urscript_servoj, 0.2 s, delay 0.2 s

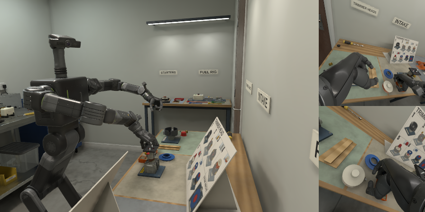R joints 81 8 -108 92 41 -70 105, 480 63 917, 1 10 -99, 100 -6 0, 11, tips 17 28 107, 18 66 108, 6 44 74, -10 40 66, -22 39 60. L joints 35 87 -44 111 116 -23 31, 456 304 1101, 15 -80 -58, -98 -18 0, 19, tips 15 -23 125, 15 -70 125, 7 -43 74, -9 -40 66, -21 -39 59. Torso joints 382. Base. Camera 846 -1059 1420, -25 95 -20, 97 25 -3
servoj([1.4218, 0.1456, -1.8777, 1.5982, 0.7083, -1.2293, 1.8339]) # right
rq_move(225) # right
set_thumb([0.017, 0.028, 0.107]) # right
set_index([0.018, 0.066, 0.108]) # right
set_middle([0.006, 0.044, 0.074]) # right
set_ring([-0.010, 0.040, 0.066]) # right
set_little([-0.022, 0.039, 0.060]) # right
servoj([0.6140, 1.5194, -0.7765, 1.9413, 2.0207, -0.4074, 0.5455]) # left
rq_move(205) # left
set_thumb([0.015, -0.023, 0.125]) # left
set_index([0.015, -0.070, 0.125]) # left
set_middle([0.007, -0.043, 0.074]) # left
set_ring([-0.009, -0.040, 0.066]) # left
set_little([-0.021, -0.039, 0.059]) # left
set_torso([0.382])
set_base([0.000, 0.000, 0.0000])

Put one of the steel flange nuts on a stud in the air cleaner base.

servoj([1.3642, 0.1069, -1.9164, 1.5172, 0.6662, -1.1861, 1.8459]) # right
rq_move(224) # right
set_thumb([0.018, 0.028, 0.106]) # right
set_ring([-0.009, 0.040, 0.066]) # right
set_little([-0.021, 0.039, 0.059]) # right
servoj([0.6128, 1.5190, -0.7773, 1.9408, 2.0218, -0.4055, 0.5426]) # left
set_thumb([0.014, -0.023, 0.124]) # left
set_base([0.000, 0.000, -0.0001])
